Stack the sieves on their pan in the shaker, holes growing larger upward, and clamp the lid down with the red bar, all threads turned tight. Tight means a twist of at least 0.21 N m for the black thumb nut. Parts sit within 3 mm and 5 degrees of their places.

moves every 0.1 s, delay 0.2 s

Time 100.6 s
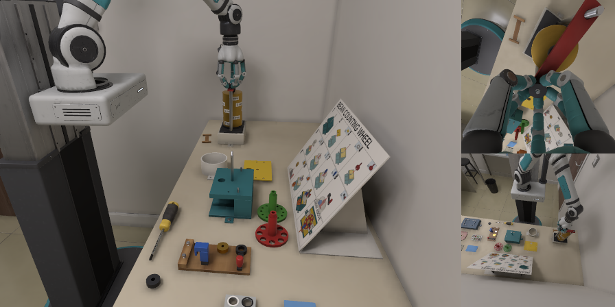C526 R504570546500600500576500435022t500480645i518493645m512515645r490515645l481494645e439451490

R499499499500551500500
R498499499500551500500
R498500499500551500500
R499500499500551500500
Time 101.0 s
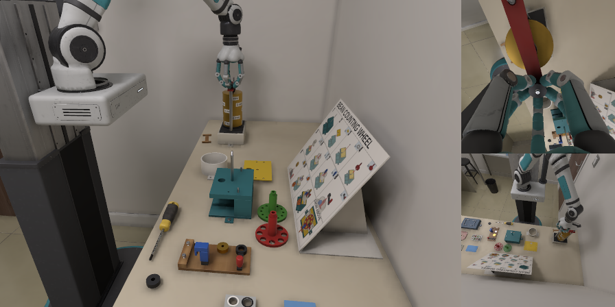C526 R504570546500600500508500400022t500480645i518494645m511515645r489515645l481493646e439451491

R499499499500551500500
R499499499500538499500
R499499499500517499500
hold
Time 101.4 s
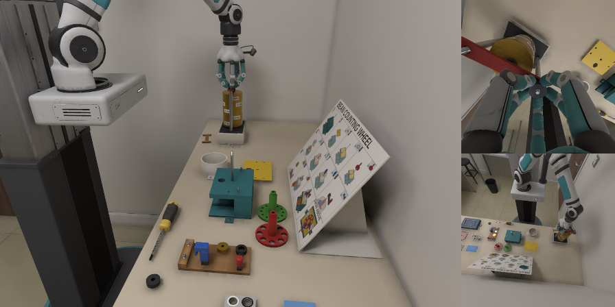C526 R504570546500600500440500420022t500480645i518494645m511515645r489515645l481493646e439451491

hold
R499499499500499500500t500510495i484503491m488487490r510487491l517506490
Rt500503499i495501498m496496498r503496498l505502498
Rt500499500i501500500m500501500r500501500l499500500
